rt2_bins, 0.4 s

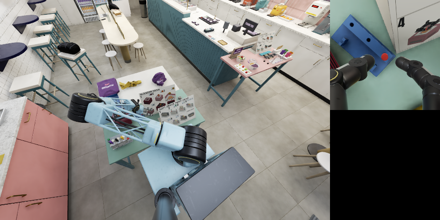R 692 72 127, 28 -19 -94, -57 -82 -1, 36, tips 0 -30 175, 30 124 157, 0 29 178, -30 124 157. Base. Camera 0 169 1165, 47 -28 -84, -51 -86 0

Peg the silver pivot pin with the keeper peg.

0 129 127 104 128 128 128 220 128 134 127 128 127 129 128 119 126 128 126 128 128 128 128
